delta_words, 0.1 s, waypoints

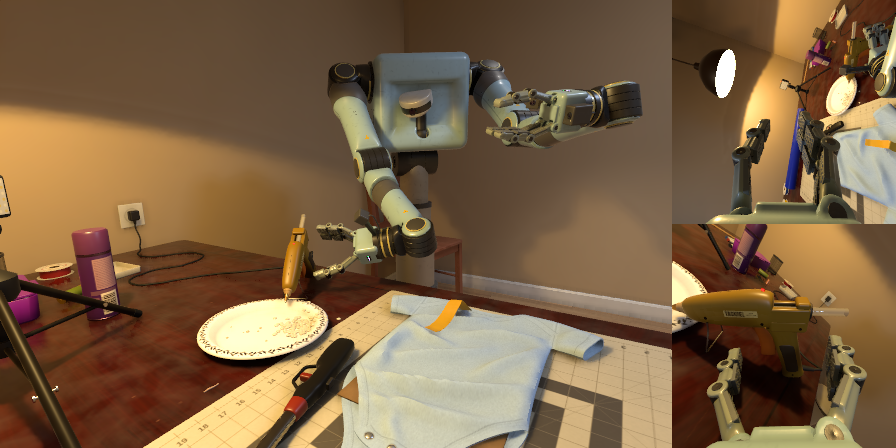R -53 217 801, -95 17 26, 10 -63 77, 98. L 285 -49 648, -99 6 -15, 2 96 27, 37. Camera 1044, -1 19 98, 100 5 0

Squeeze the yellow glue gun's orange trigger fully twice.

R left 2 away 4 tipaway 4 ccw 2 tipleft 2 L left 1 tipaway 0
